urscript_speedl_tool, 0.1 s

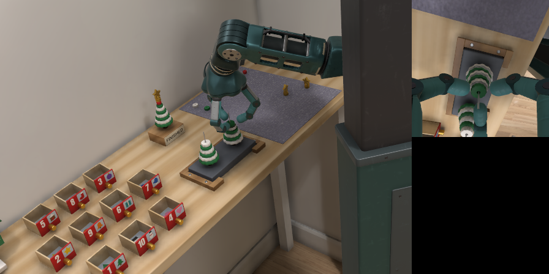R -57 662 1028, 0 100 0, 54 0 -84, 30, tips 0 -24 136, 20 11 136, -20 12 137. Base. Camera 1592, -10 55 83, 99 17 0

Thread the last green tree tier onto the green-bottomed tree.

speedl(in_tool([0.000, -0.005, -0.010, 0.00, 0.00, 0.00]), a=5)
rq_move(202)
set_thumb([0.000, 0.000, 0.000])
set_index([0.000, 0.000, 0.000])
set_middle([0.000, 0.000, 0.000])
set_base([0.000, 0.000, 0.00])
